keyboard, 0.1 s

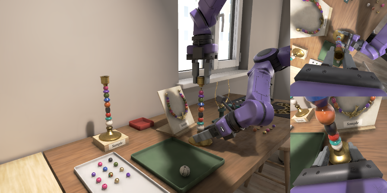R 198 304 658, -66 55 51, 62 0 79, 61. L 197 95 661, 0 100 0, 82 0 -58, 30. Base. Camera 332, -1 22 98, 100 5 0

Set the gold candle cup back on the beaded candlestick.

R> x1 L> a1 f1 w1 x30
